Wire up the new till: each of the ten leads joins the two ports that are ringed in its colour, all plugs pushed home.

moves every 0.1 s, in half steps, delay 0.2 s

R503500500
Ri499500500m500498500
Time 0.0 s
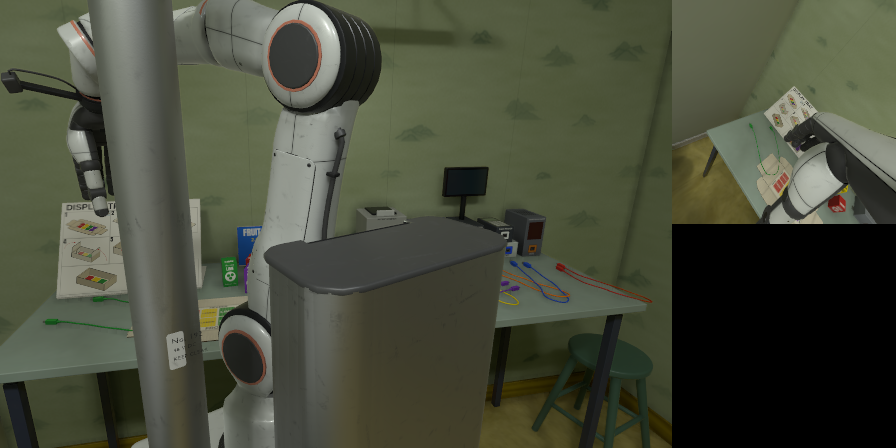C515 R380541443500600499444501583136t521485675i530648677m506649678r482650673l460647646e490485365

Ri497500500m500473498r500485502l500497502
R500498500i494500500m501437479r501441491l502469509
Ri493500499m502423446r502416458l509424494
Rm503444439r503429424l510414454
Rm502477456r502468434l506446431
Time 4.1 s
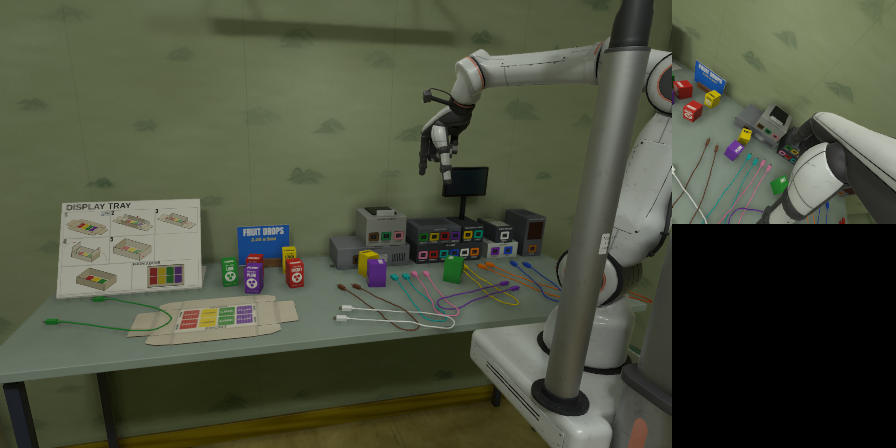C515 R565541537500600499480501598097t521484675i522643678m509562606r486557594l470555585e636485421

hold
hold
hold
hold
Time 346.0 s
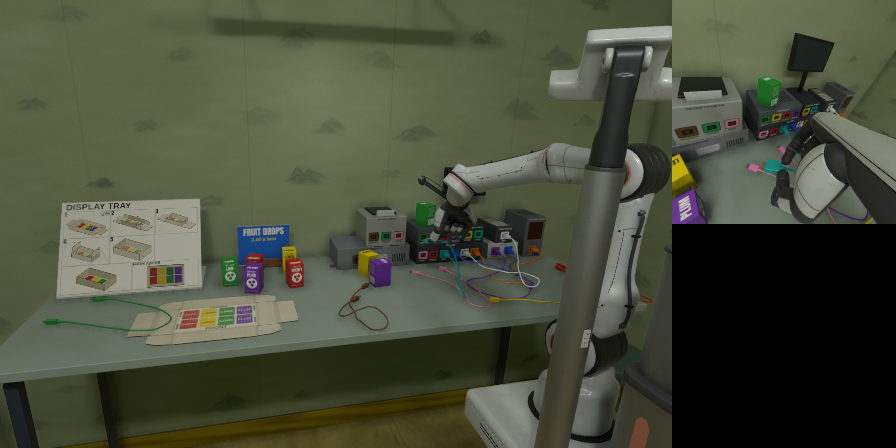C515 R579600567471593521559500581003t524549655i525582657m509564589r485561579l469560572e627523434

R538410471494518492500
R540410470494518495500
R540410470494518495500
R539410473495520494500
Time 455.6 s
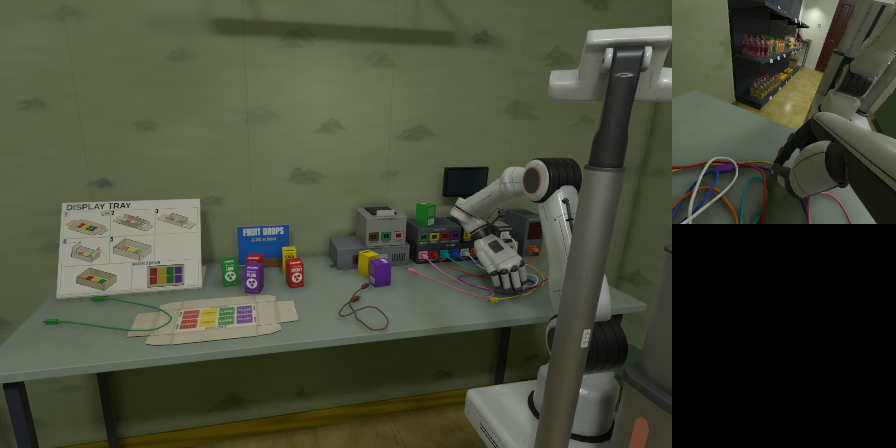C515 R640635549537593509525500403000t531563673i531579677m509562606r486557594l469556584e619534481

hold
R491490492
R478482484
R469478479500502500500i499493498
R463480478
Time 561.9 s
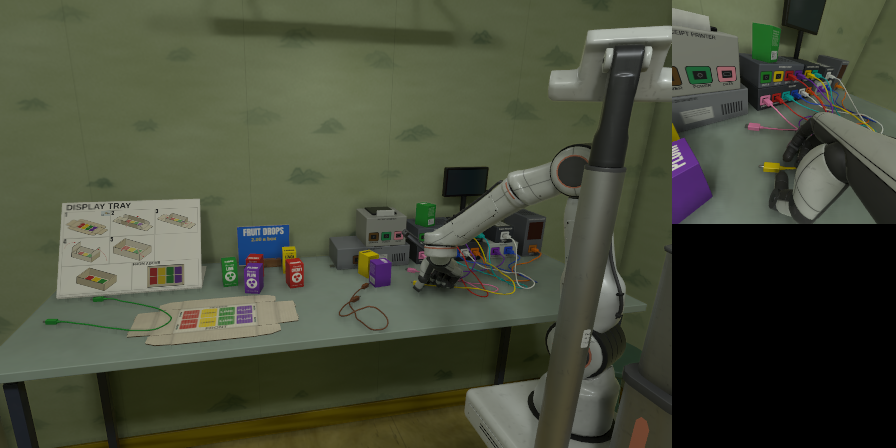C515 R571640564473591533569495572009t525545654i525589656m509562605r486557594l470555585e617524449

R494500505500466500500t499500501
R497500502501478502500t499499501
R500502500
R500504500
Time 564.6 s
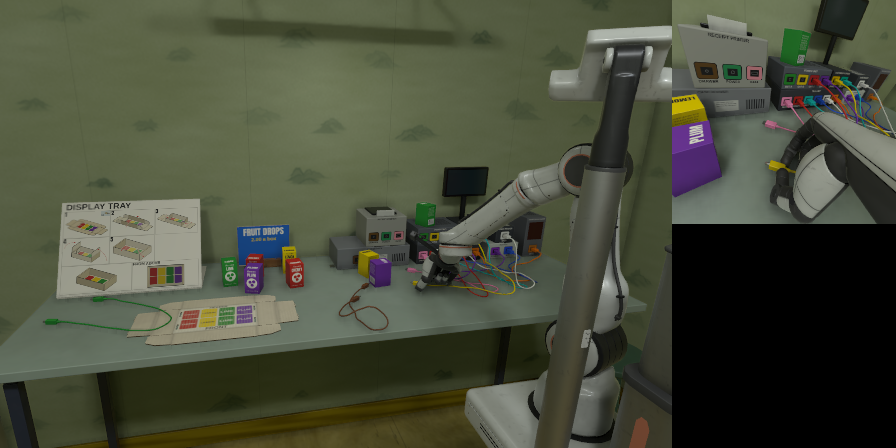C515 R569641565465591524548495588000t526551653i526579657m509561594r486558584l470558575e620523447

hold
R501484502499502498500m500502498r500502499l500501499
R504460505499504498500
R508430511498510501500
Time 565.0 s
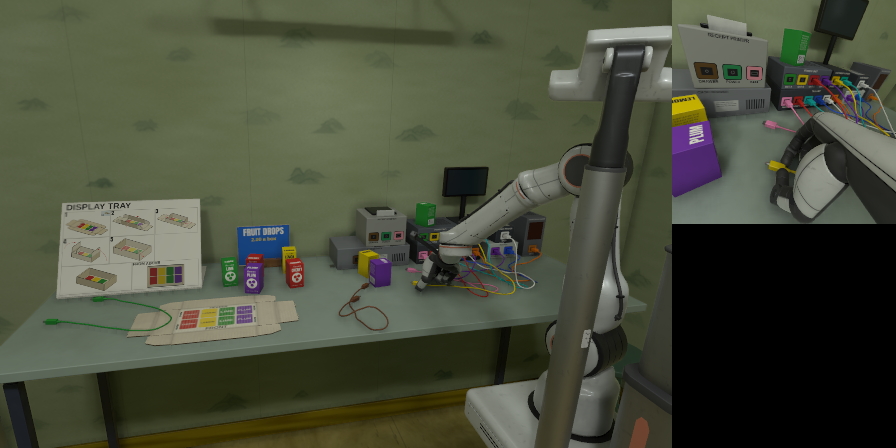C515 R569641565465591524548495588000t526550654i526579657m509562591r486558581l469558573e620523447

R515414516498516504500t502522489i505479486m500500499r499502498l500501499
R519410521495518504500t502521490i504480487m500500499l500500499
R521410524494520502500t502523488i505477485
R523422530497524502500t503525486i506475483
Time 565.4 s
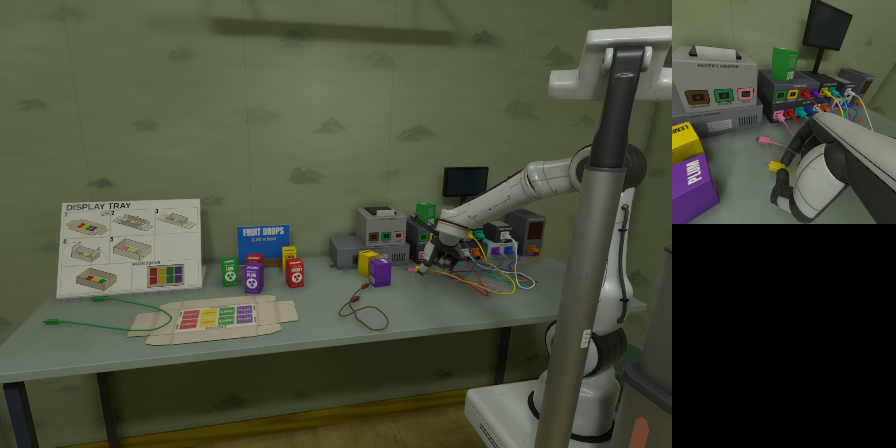C515 R571626568467591526556497583000t525551654i526579657m509564589r486561579l469560572e623523442

R527438535498530501500i505475483
R530462540498534501500m500500501
R531476541500536500500l501500501
R531488541502536499500
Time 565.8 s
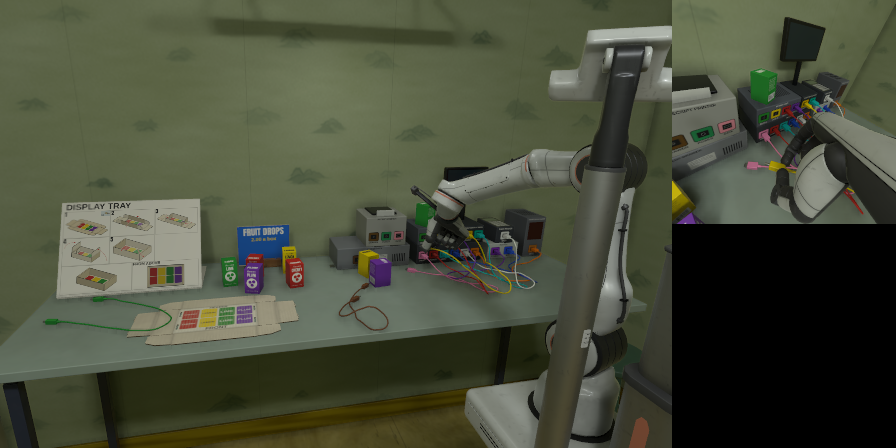C515 R576611575471591529571500570000t525551654i526579657m509564588r485561579l468560571e623523442

R533492543502536499500
R533496543502534499500
R533498540500534497500
R531502537502534493500
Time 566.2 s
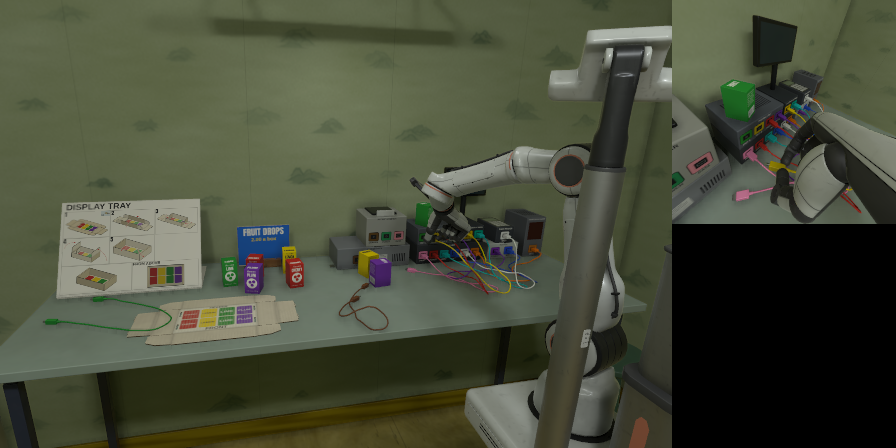C515 R583608584479591536587500549000t525551654i526579657m509564589r485561579l468560572e618524451

R528508537506532488500
R521514531509526483500
R518516527508522481500
R515516523508518481500
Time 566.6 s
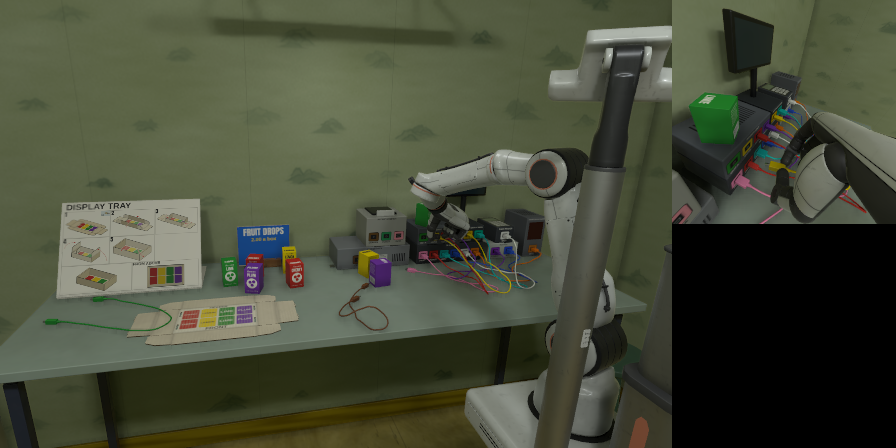C515 R589609592492591540595496530000t525551654i526579657m509564589r485561579l468560572e612528463

R513518523505514484500
R506520521504510489500
R502520519t503524488i505477485
R500512513502502496500t502521489i504479486m500500499l501500500
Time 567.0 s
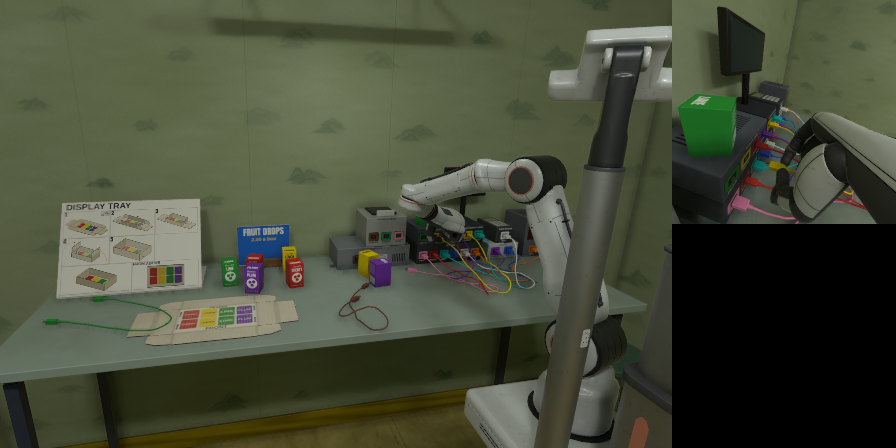C515 R594613599511589545597481515000t525551654i526579657m509564589r485561579l468560572e605533473

R500500507502500499500t502517492i504483489m500501498r500501499l500501499
R500498503t501513494i503486492r500501498
Rt501511495i503488493m500500499r500501499l500500499
Rm500499501l501499500
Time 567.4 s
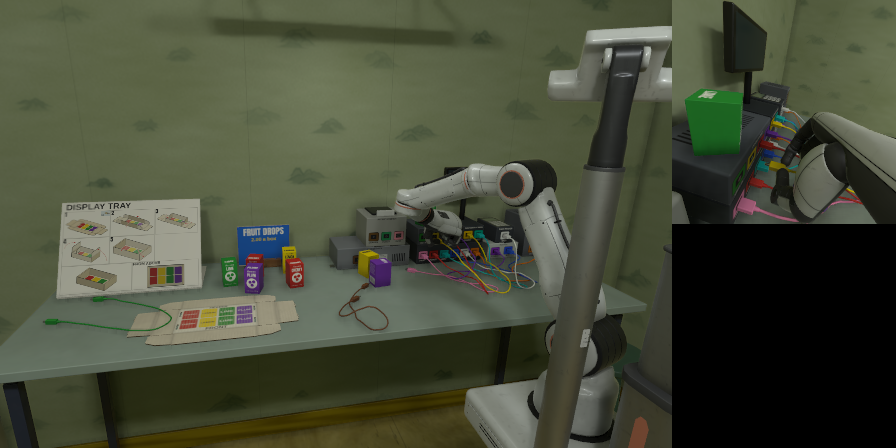C515 R594615602513588546597479513000t525551654i526579657m509565588r485562578l468560571e603536477

R502498499
Rr500500501l501499501
hold
hold
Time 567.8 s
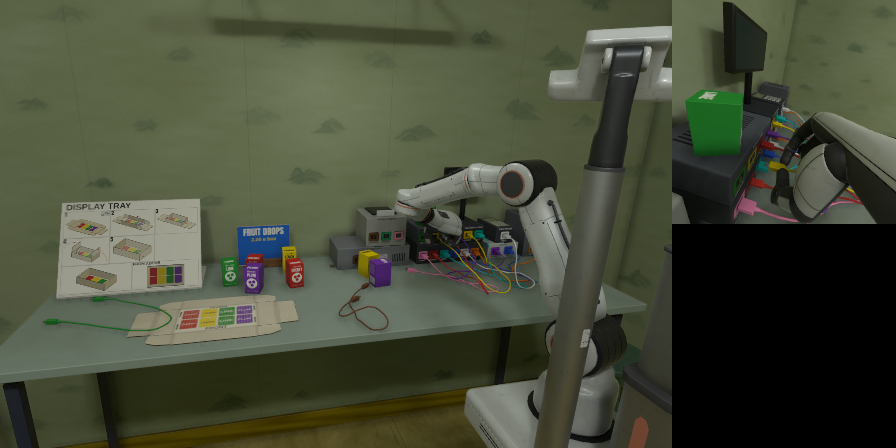C515 R594615602513588546597479513000t525551654i528579657m509564588r486562579l468559572e603535477

R502498499
R501498504501504502500
R502496513502510503500
R502498519502510503500
R499498518t502513495i501487492
R499498516t503515493i502484490m500500501
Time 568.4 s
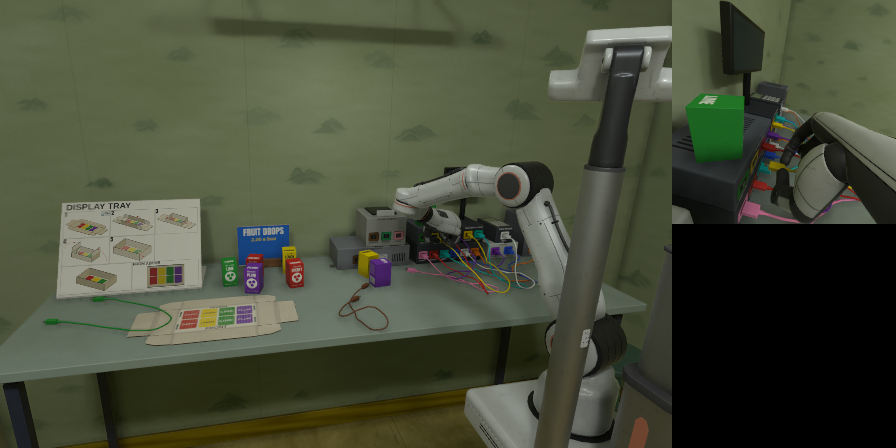C515 R594615604514588546598480509000t525551654i528579657m509564588r486562579l468559572e602537479

R500498513i502485491
R500498510t502511495i501488493m500501500
R499498508
R500498507
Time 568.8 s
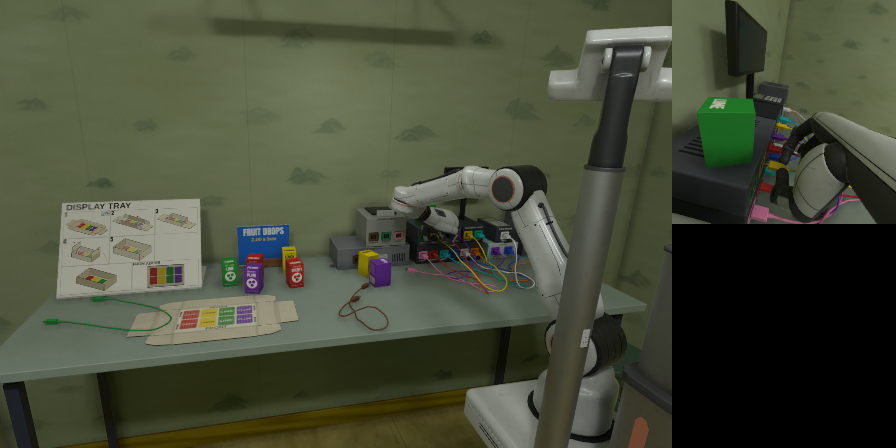C515 R593615607514588546598481508000t526551654i529578657m509564589r486562579l468559572e601539483

R501498504m500499500
Rt502513495i502487493
R501498502t503516493i503485491
Rt503518491i503482489
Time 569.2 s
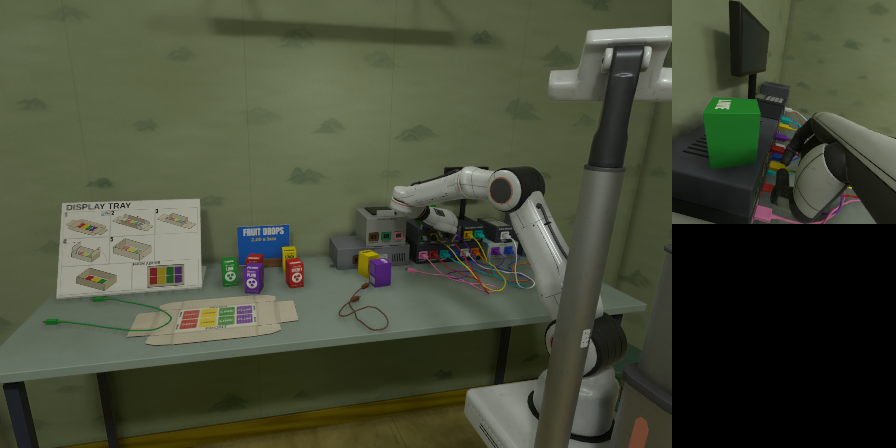C515 R593615609514588546598481508000t525550654i527578657m509564589r486562579l468559572e600540484

R501496502t503520490i503480487
Rt503522489i501477485
Rt504525487i503475483
Rt505521489i504478486
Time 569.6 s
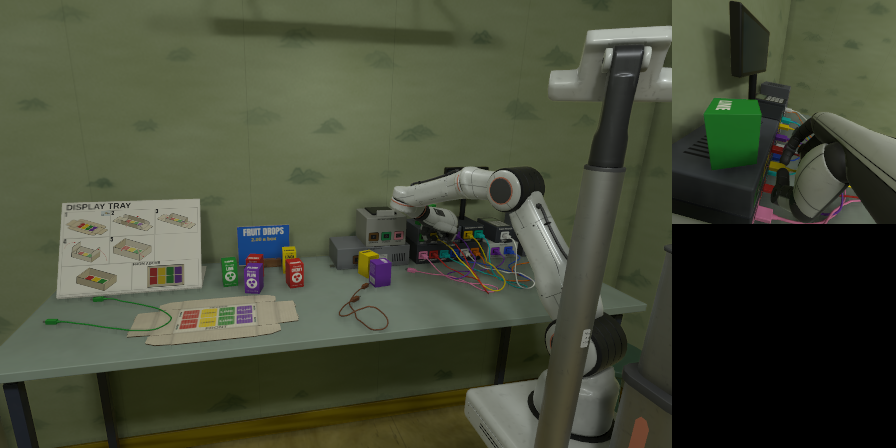C515 R593615609514588546598481508000t525551654i527579657m509564589r486562579l468559572e600540484

R503500500501500502500t504517491i503482489m500501499r500500499l501501500
Rt503513494i502486492l501501499
Rt503515493i501484490l501500500
R500496500t504517492i501482489
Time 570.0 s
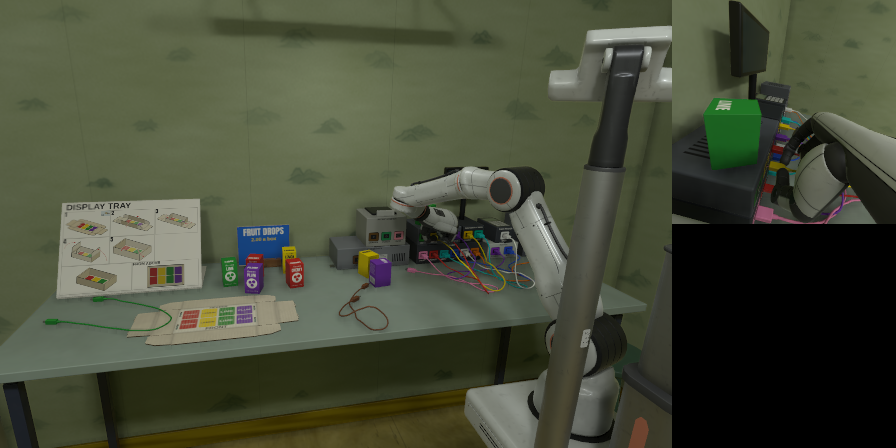C515 R593615609513587547598481507000t525551654i529579657m509564588r486562579l468560572e600540484

Ri504483490
Rt504518491i504482489m500499501
Rt505521489i505480487r500500501
R503498500t505524487i505477484
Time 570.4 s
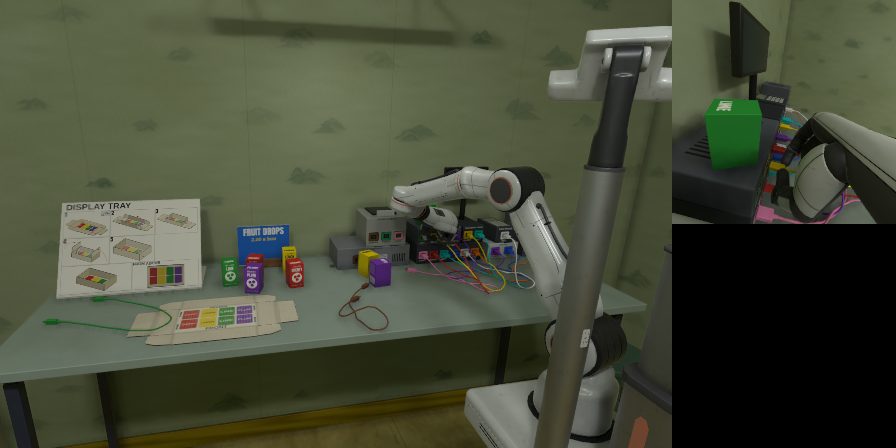C515 R592615609513587547598481508000t525551654i526579657m509564588r486562579l469559571e600540484

R502498503t505521489i505480487r499500500
R501498504t504519490i504481488
R500498507t505522489i505479486
R500498510t505524487i505476484
R500498510t506525486
R499498508
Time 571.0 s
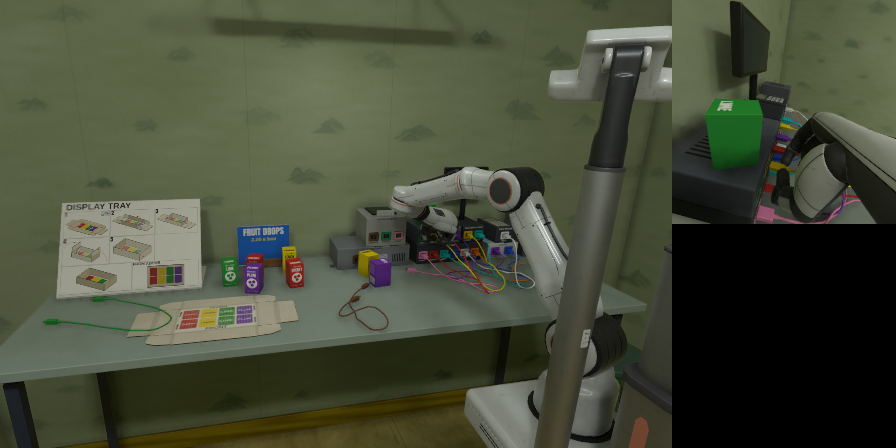C515 R592615610513587547598481508000t524551654i526579657m509564589r485561579l469559572e600541485

R499498508i505475483
R499498508
hold
R499498508
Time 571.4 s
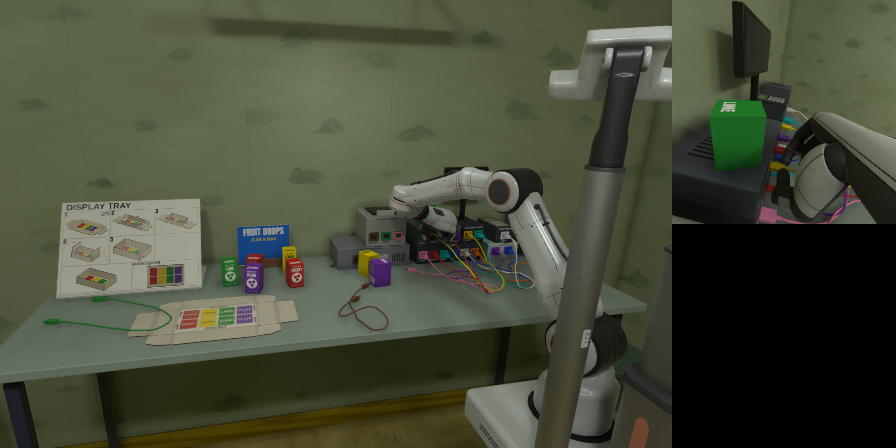C515 R592615611513587547598481507000t524551654i526579657m509564589r485561579l469559572e600541485

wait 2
R500498503
R500498497
R502498496
R501496494
R502496499t506522489i504479486
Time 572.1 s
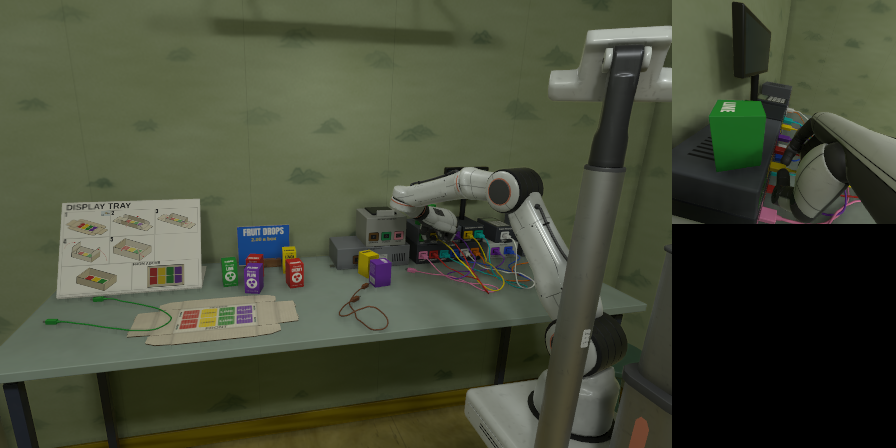C515 R592615611513587547598481508000t524551654i526579657m509564589r485561579l469559572e600541485

R499498506t505518492i503483490m500501498r500501499l500501499
R498498511t504513494i502486492r500501498
R498498517t505515493i502484490m500500499r500500499
Rt505517492i501481489m500500501l501499501
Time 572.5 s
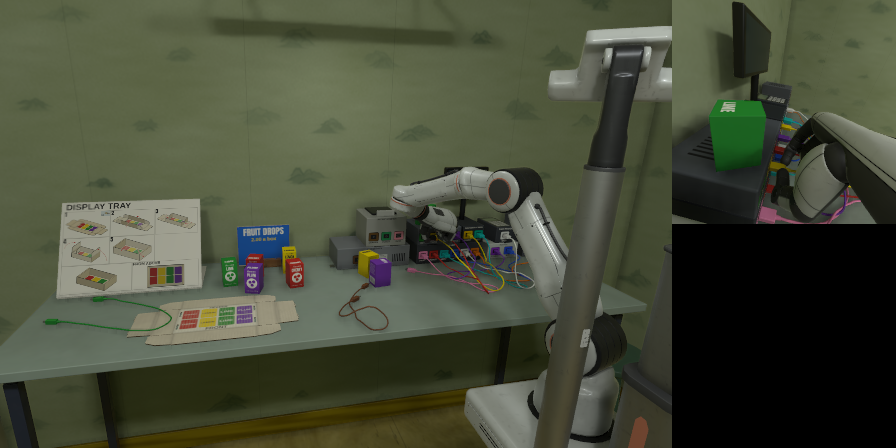C515 R592615611513588547598481508000t525551654i528579657m509564588r485562579l468560571e600541485

Rt503520491i502479487r500500501
Rt503521490i498478486r500500501
Rt505524487i502475483
Rm500499501
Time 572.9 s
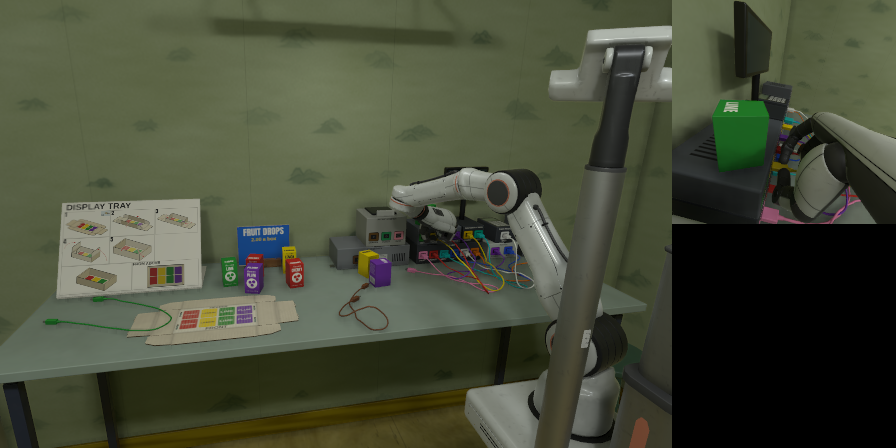C515 R592615612513587547598481507000t523552653i529579657m509565588r485562578l468559571e599542486

R500498507
R500498507i505474482
hold
R500498507
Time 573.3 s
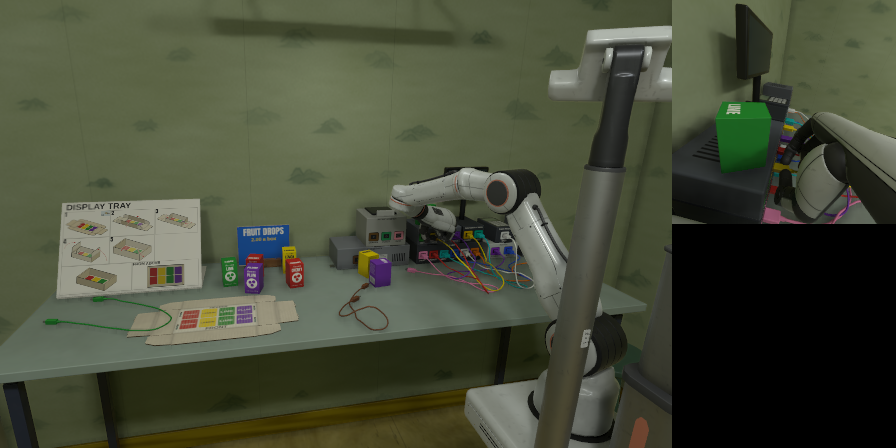C515 R592615612513587547598481507000t520552653i526579658m509564589r486562579l468559572e599542487

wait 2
R500498507497498500500t504512495i502486492
Rt501500500i500499500
R501500504t500499500i500501500
Rt500498500i500502500
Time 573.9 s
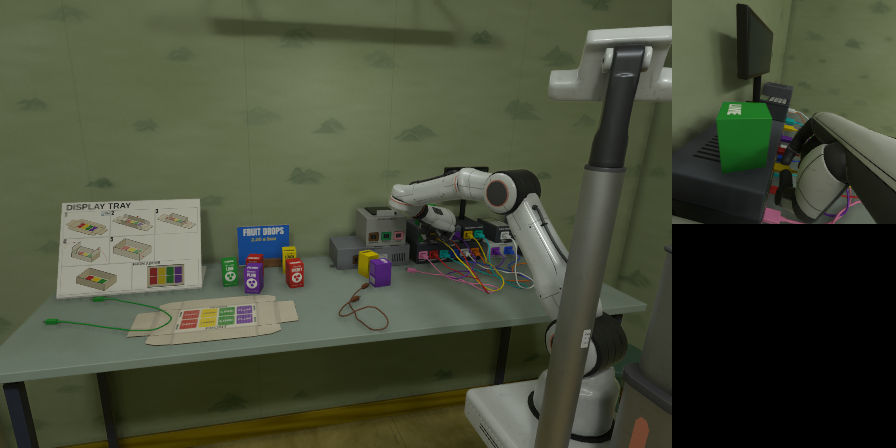C515 R592615612513587547598481507000t520552653i526579658m509564589r486562579l468559572e599542487

R501498502499500498500t500498500i500502500
R502492499t501497500i500502500
R502480496t501497500i500502500
R504470492498500501500t501498500i500503499m500499503r500499502l500499502
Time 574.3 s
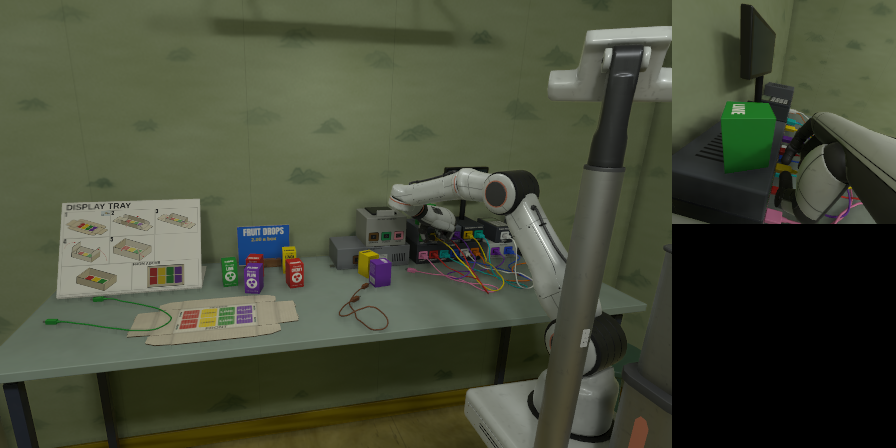C515 R592615613514588546598481508002t519549653i526582658m509564589r486562579l468559572e599543487

R507464480496496508500t503501501m500499508
R511462464495494516500t503502501m500497510r500497508l501499506
R513464455494492522500t503502501m500499510r500498505l502498509
R512474456493490520500m499500508r500498509l502498508
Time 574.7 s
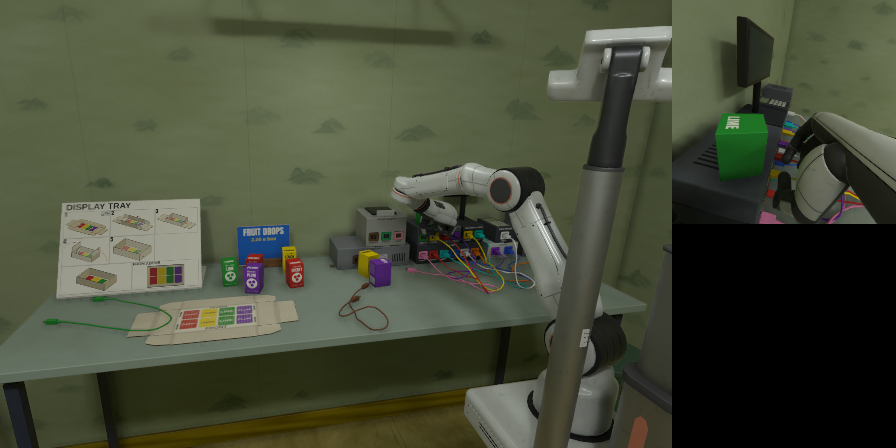C515 R592609610510589545598484510005t521548654i526585657m509562594r486560581l468558574e601540485

R510486470494492515500r500499507l500500504
R507494482496496511500t501500500m500500503r500499506l500500502
Rm500500502l501499502
R502498496l501499501
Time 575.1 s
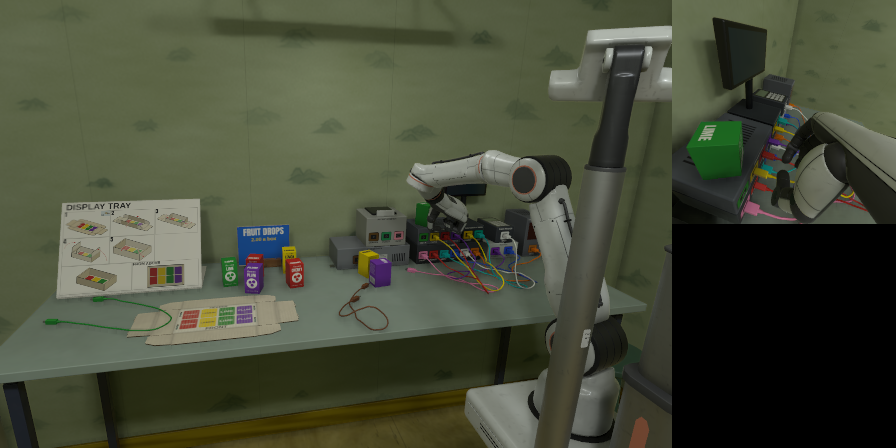C515 R593604603496591542599497516003t523549654i526585657m509562603r486558590l469556582e608532474

Rr500500501l501499501
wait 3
R503498498
hold
R502498496
hold
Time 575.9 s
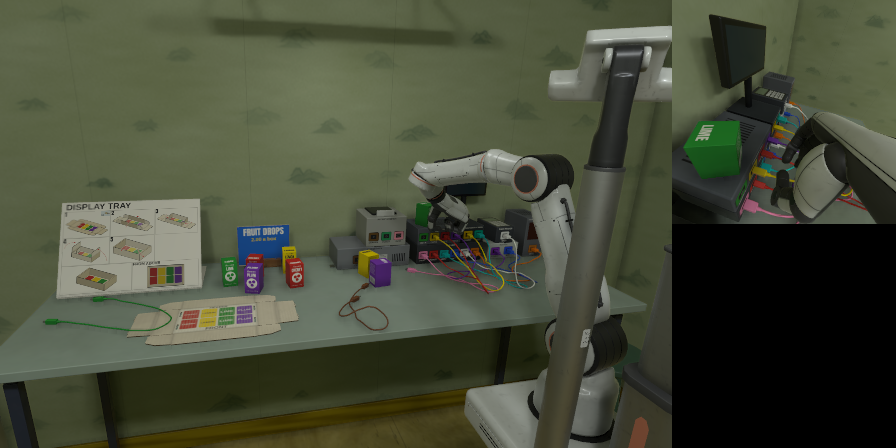C515 R593604602494591541599499516003t524549654i526585657m509561605r486557594l470555584e609532473

hold
hold
R486502491500494500500t500494500i499505499
R466510478500488500500t500489500i498510499
R446516468501482502500
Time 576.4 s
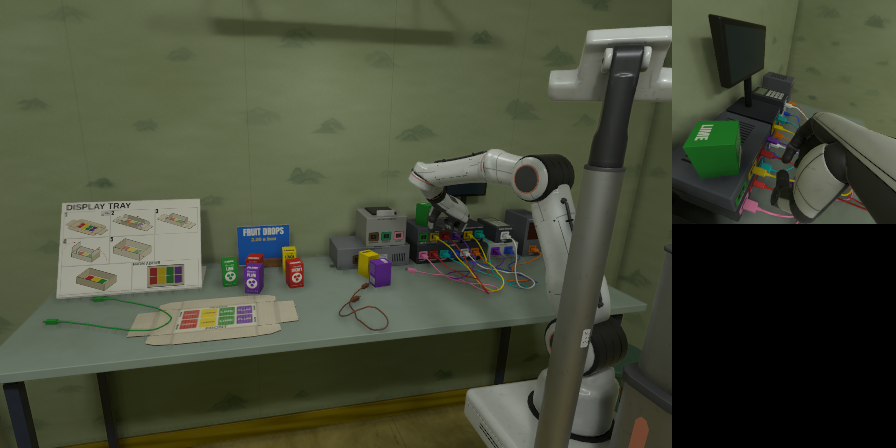C515 R593605602494591541599499517003t524549654i526586657m509561605r486557594l470555584e609532473

R437526463503478500500i499505500
R440540460502474499500
R445552461502472496500
R454556462502474496500
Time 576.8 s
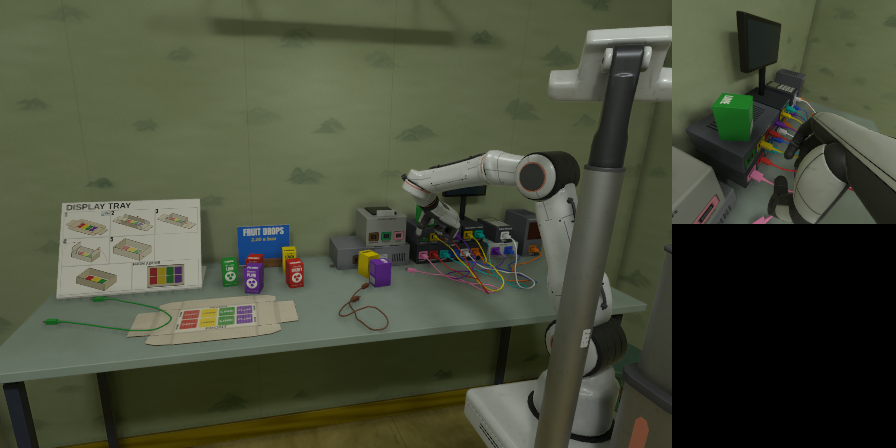C515 R581610595488591540595499531019t524538654i524595656m509562605r486557594l470555584e608530468

R459556466502474496500
R472552476502480499500
R483546485500488500500
R494538492
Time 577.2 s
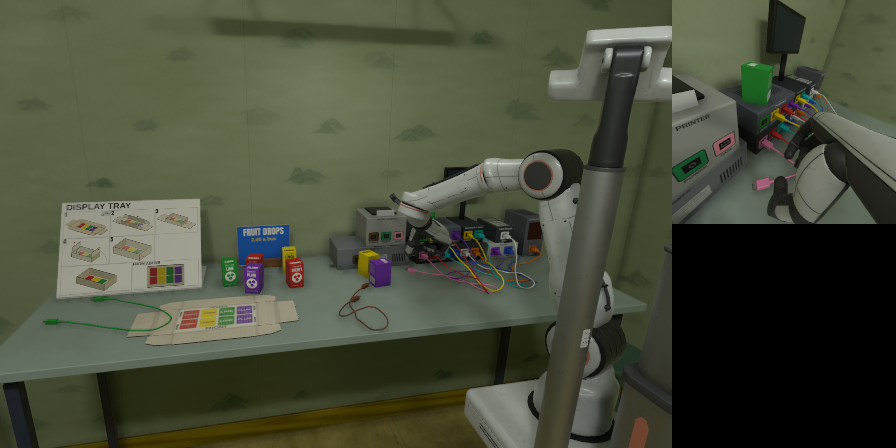C515 R571621588484591539588495547019t524538654i524595656m509562605r486557594l470555584e608528463

R499528496500498500500
R502514499
hold
hold
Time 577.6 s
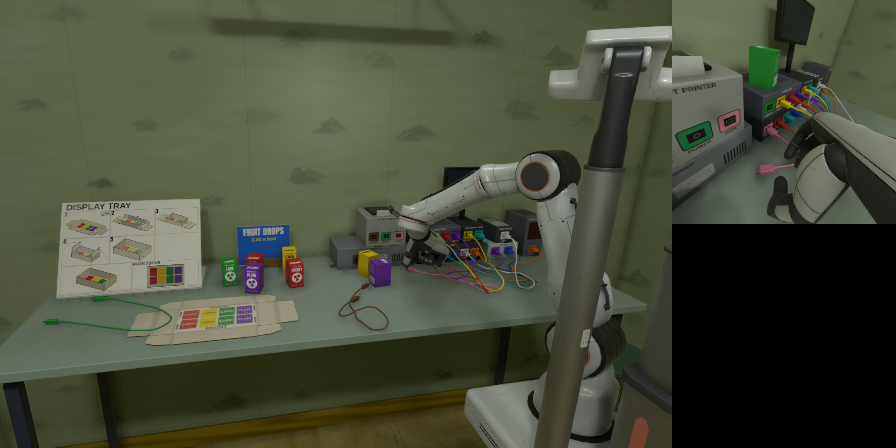C515 R569630586483591538585494552019t524538654i524595656m509562605r486557594l470555584e607529464

hold
R498504511
R497512525
R495518534
R495518534
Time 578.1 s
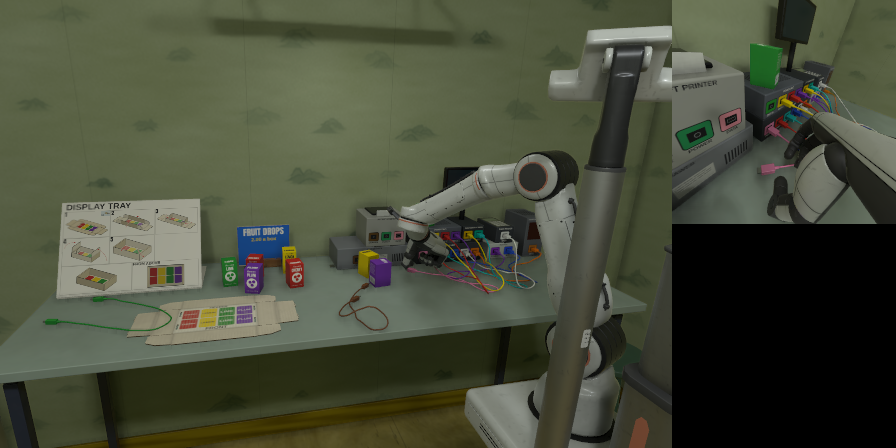C515 R568631588483591538585495552019t524538654i524595656m509562605r486557594l470555584e606529465

R497522525
R499528516
R501526504
R502520499
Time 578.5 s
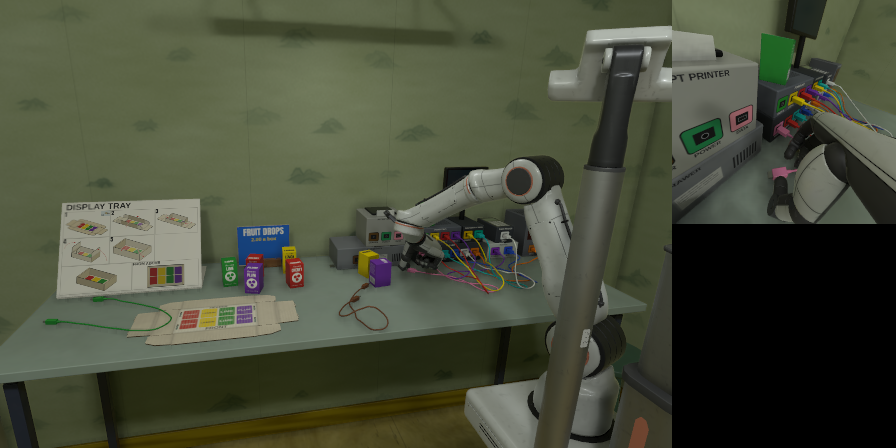C515 R567636594483591538585495552019t524538654i524595656m509562605r486557594l470555584e603533472

R500510497
R502502499
R502498499
hold
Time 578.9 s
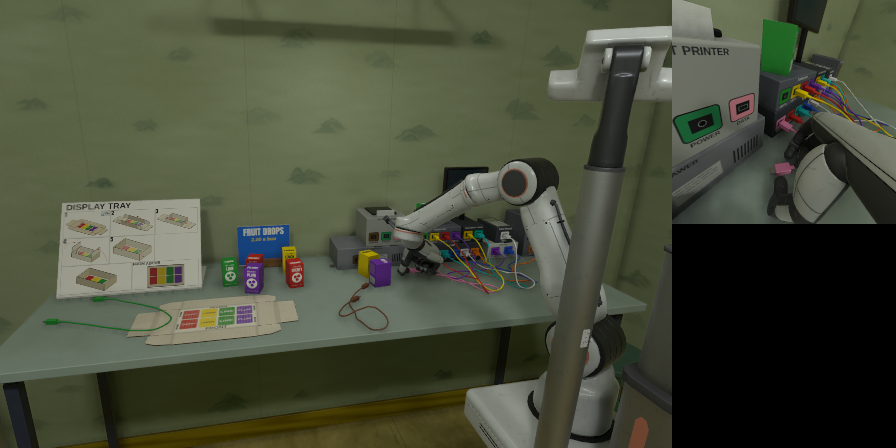C515 R567640595482591538585495552019t524538654i524595656m509562605r486557594l470555584e602534474

Rt500504500i500498500
Rt500506500i500495500
hold
Ri500495500
R502498499i500495500
Ri500495500
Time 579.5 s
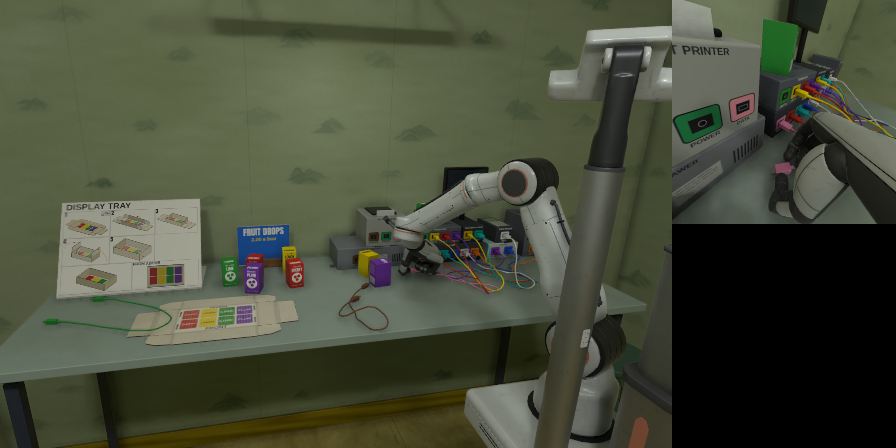C515 R567640595483591538585495552012t524543654i524591656m509561605r486557594l470555584e602534474

Rt500502500i500495500
Rt500503500i501495500
Rt500504500i501495500
Rt500504500i501494500
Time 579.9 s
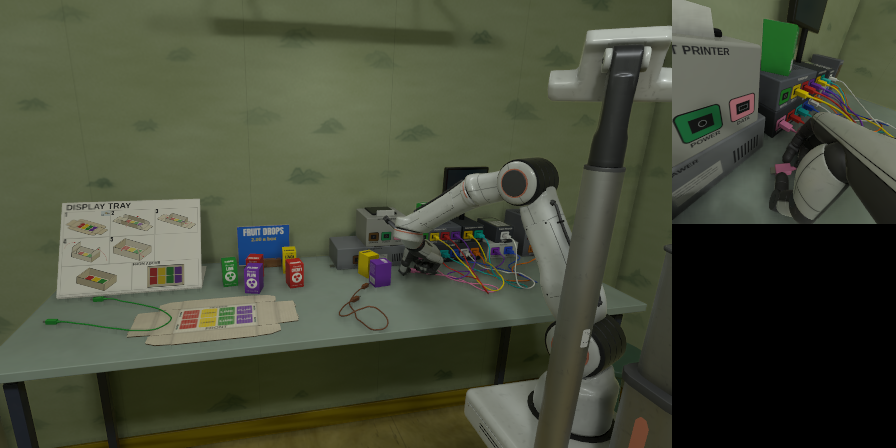C515 R567640595482591538585495552008t524545654i525586657m509561605r486557594l470555584e602534474

Rt500500499i500498498r500500499
Rt500502498i500497497m500500497r500500497l500501498
Rt501505497i501496496m500500495r500500496l501501496
Ri501496498r500500496
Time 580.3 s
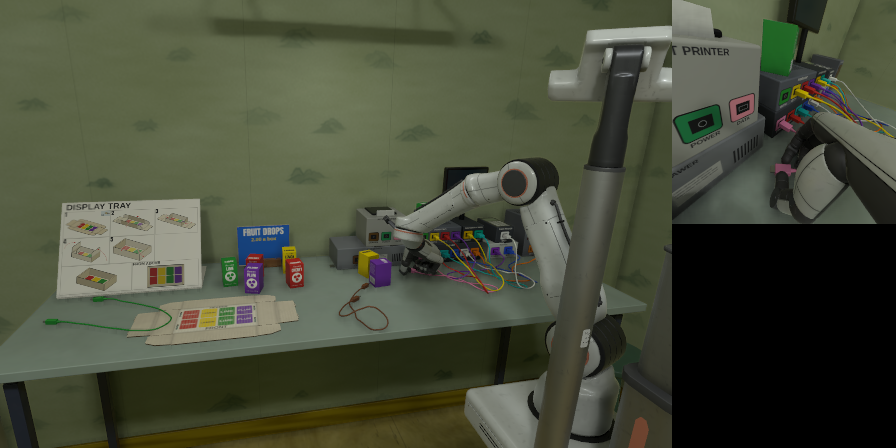C515 R567640595482591538585495552005t524546655i526583657m509561605r486557593l470555584e602534474

Rt501506498i501495499m500500495r500500496l501501496
Rm500500496r500500496l501501497
Rm500500496r500501496l501501497
Rt500506498i500495498m500500496r500501496l500501497
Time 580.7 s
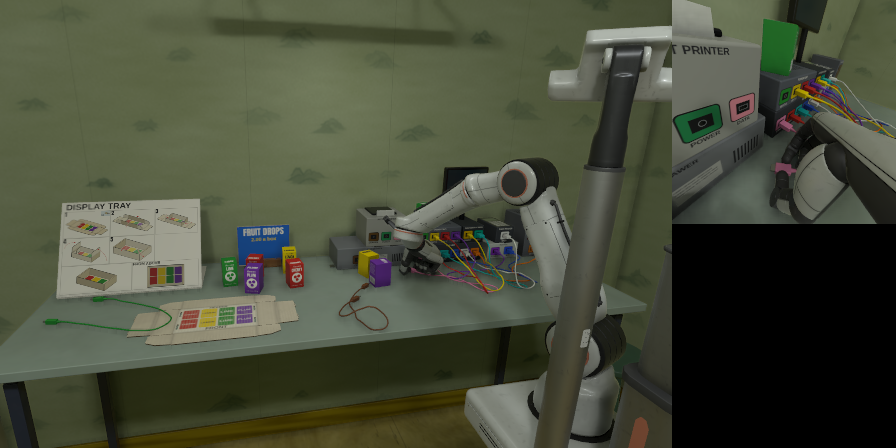C515 R567640595482591538585495552004t525547654i526582656m509561600r486557589l470557580e602534474

R500498497498498501500m500500496r500501496l500501497
R496498495498490501500m500500496r500501496l500501497
R491496492500482500500i501494498m500501496r499501496l500501497
R487496490500474500500
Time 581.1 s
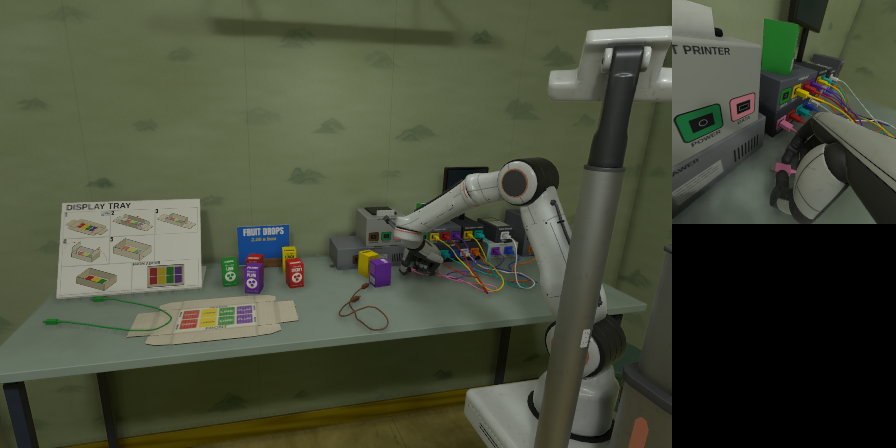C515 R567640595482591537584495553003t525548654i526582656m509562594r486558583l470558575e602534474

R483498488500468500500m500502498r499502498
R483498488501468502500
R485498487501472502500
R491496492501482502500
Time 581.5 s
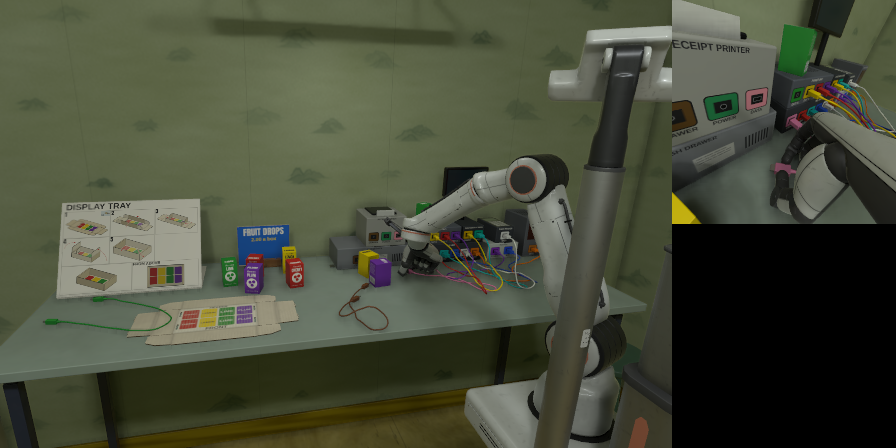C515 R563640593476591533574495567003t525548654i526582657m509563590r486559580l469559573e605532470

hold
hold
R502498499500500500500
hold
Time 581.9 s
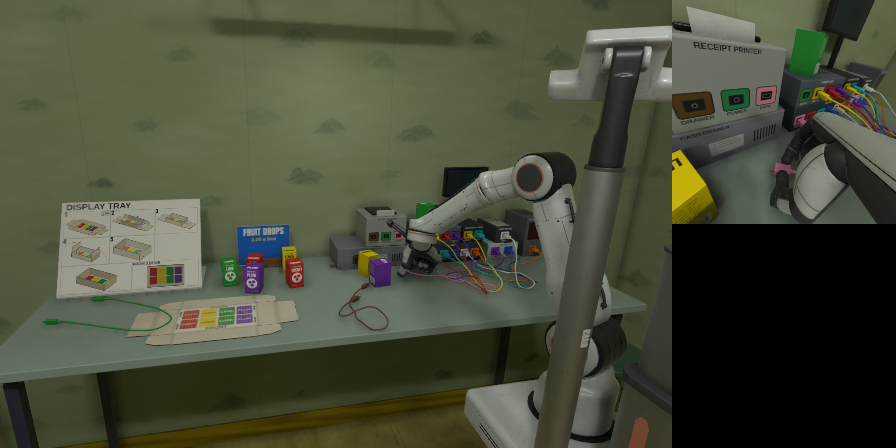C515 R560640591471591530564495577004t525548654i526582657m509564590r486560580l469559573e607530468

hold
Rt500503499i500497499
R501500502t499500500i500499500
Rt500499500i500501500
R502498499t500498500i500502500
R506498495t501498500i500502500
R510498493t500497500i499503500
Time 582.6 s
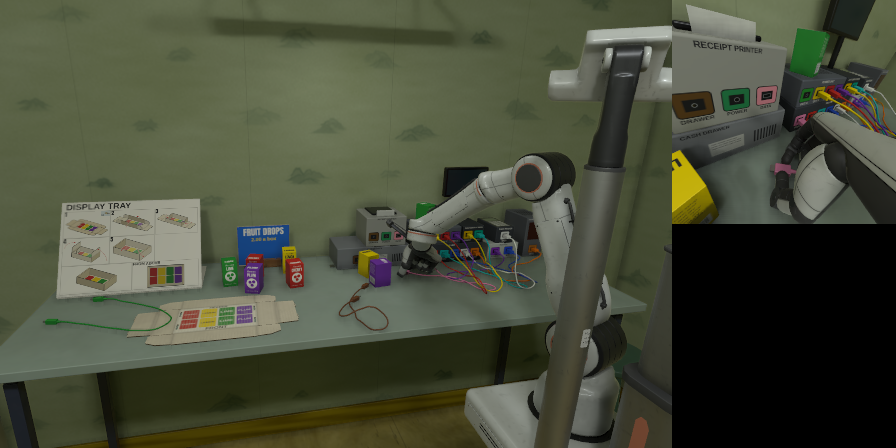C515 R560640591471591530564495577005t524547654i525583657m509564590r486560580l469559573e607530468

R511500492t500496500i499506499m500499506r500500504l501498503
R511502492t499498500m500498510r500498505l501496505
R508504494m500498511r501496506l501497508
Rt499501500m500500508r500498508l500499505
